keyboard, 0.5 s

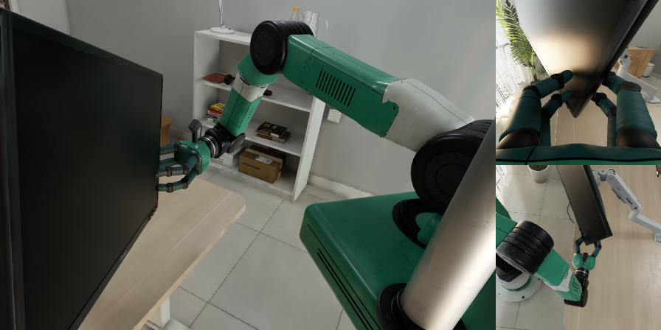R -160 391 583, -58 5 -82, -82 -6 57, 25, tips 19 -15 145, 18 25 147, -18 19 147, -18 -17 146. Camera 1410, 5 51 86, 99 -10 0

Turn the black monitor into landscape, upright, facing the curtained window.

> d45 r49 s3 i14 e13 l2 x15 middle 0 -1 -1
